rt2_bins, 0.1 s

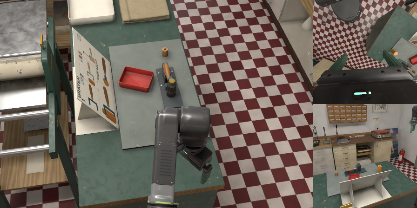R 529 221 476, 0 0 -100, 17 99 0, 110. Base. Camera 29 -22 1492, 49 36 -80, 60 -80 1

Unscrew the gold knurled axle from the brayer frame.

0 128 128 128 128 128 128 0 130 124 130
